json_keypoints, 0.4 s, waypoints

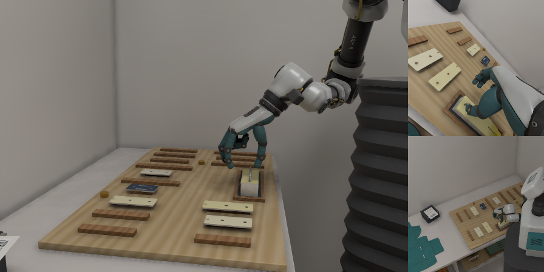R 235 -349 104, 1 -2 -100, 77 -64 2, 50, tips 15 14 125, 24 79 126, 6 79 125, -10 40 66, -22 39 60. Base. Camera 907 210 341, -68 -71 -20, -72 69 2
{"arm": {"points": [234.1, -346.8, 224.1, 208.2, -326.5, 103.6, 261.6, -371.1, 104.6], "thumb": [15.2, 14.3, 124.5], "index": [23.9, 79.1, 125.6], "middle": [6.2, 78.6, 125.0], "ring": [-9.8, 40.5, 65.7], "little": [-21.6, 39.4, 59.6]}, "base": [0.0, 0.0, 0.000]}

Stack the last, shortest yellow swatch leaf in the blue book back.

{"arm": {"points": [295.3, -318.7, 223.1, 262.5, -312.4, 102.7, 331.0, -325.8, 103.6], "thumb": [15.3, 14.4, 124.5], "index": [23.9, 79.3, 125.6], "middle": [6.2, 78.7, 125.0], "ring": [-9.9, 40.1, 65.8], "little": [-21.5, 39.4, 59.8]}, "base": [0.2, 0.0, 0.000]}
